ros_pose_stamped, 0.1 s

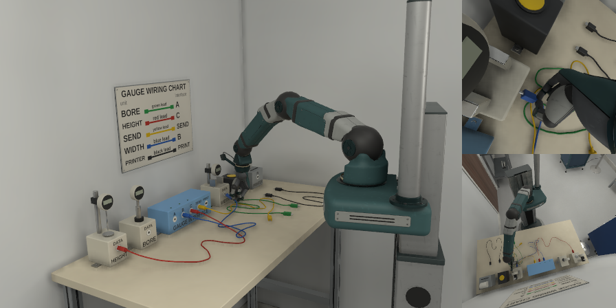R 591 -393 25, 34 49 -81, -33 -74 -58, 0, tips 15 40 107, 19 54 108, 7 45 62. Base. Camera 9 1314 626, 32 -92 -22, -95 -32 -3
pose: {position: {x: 0.5906, y: -0.3929, z: 0.0249}, orientation: {x: -0.926, y: 0.214, z: -0.116, w: 0.289}}
gripper: {position: 0.0000}
thumb: {thumb_x: 0.0146, thumb_y: 0.0399, thumb_z: 0.1067}
index: {index_x: 0.0188, index_y: 0.0535, index_z: 0.1084}
middle: {middle_x: 0.0068, middle_y: 0.0449, middle_z: 0.0625}
base: {forward: 0.0000, left: 0.0000, turn_left: 0.000}

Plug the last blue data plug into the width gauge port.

pose: {position: {x: 0.5940, y: -0.3944, z: 0.0268}, orientation: {x: -0.927, y: 0.212, z: -0.116, w: 0.288}}
thumb: {thumb_x: 0.0187, thumb_y: 0.0511, thumb_z: 0.1005}
index: {index_x: 0.0210, index_y: 0.0434, index_z: 0.1022}
middle: {middle_x: 0.0067, middle_y: 0.0450, middle_z: 0.0624}
